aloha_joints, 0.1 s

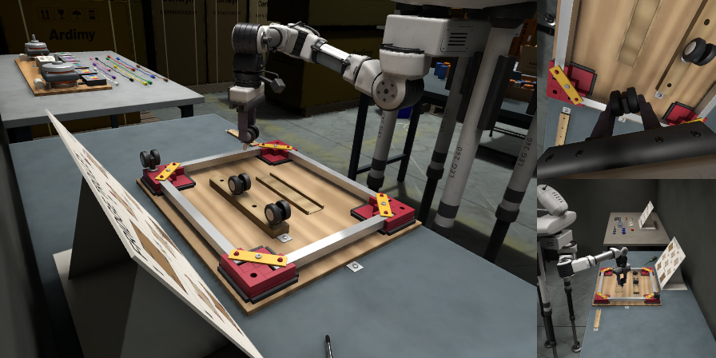R joints 69 102 -78 120 -74 94 93, 643 -50 110, 1 0 -100, 65 76 0, 37. Torso joints 549. Base. Camera 917 779 420, -34 -83 -45, -93 36 5
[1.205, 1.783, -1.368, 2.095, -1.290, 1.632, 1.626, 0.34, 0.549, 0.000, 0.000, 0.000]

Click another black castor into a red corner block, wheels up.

[1.380, 1.727, -1.298, 2.219, -1.278, 1.696, 1.226, 0.00, 0.549, 0.000, 0.000, 0.000]
